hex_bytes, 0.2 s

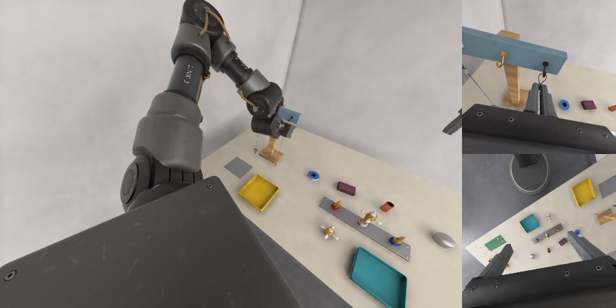R 346 117 133, 0 100 0, -49 0 87, 110. L 233 368 554, 59 50 63, 73 0 -68, 5. Base. Camera 629, 0 68 73, 100 0 0

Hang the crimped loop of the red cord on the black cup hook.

8008008008008008000007FD8037FE800800800BBF800800800
